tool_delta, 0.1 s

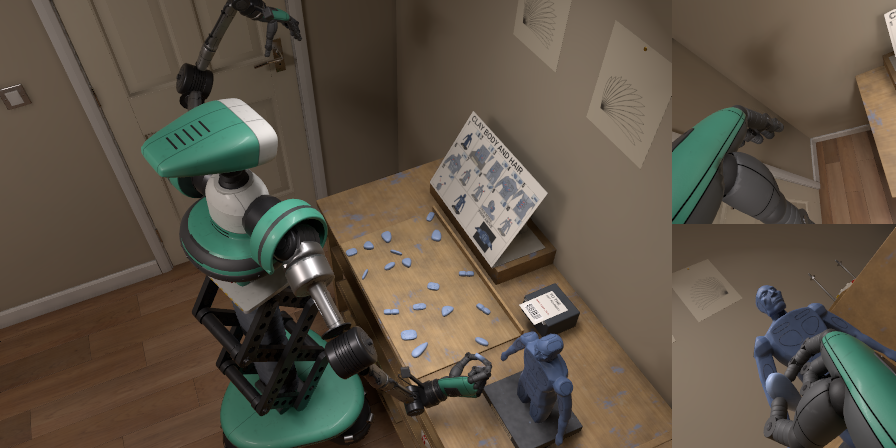R 258 1448 815, 71 -18 68, 53 -49 -69, 10, tips 19 29 107, 18 63 107, 7 45 63, -10 43 57, -22 41 51. L -245 1004 1636, 0 100 0, -75 0 -67, 96, tips 15 12 123, 21 -106 124, 4 -106 125, -13 -107 122, -28 -104 102. Base. Camera 1633, -6 74 67, 100 9 0

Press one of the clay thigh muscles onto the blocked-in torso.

R447519471492476523490t500505497i501495498m500500501r500500500l500500501 L500500500
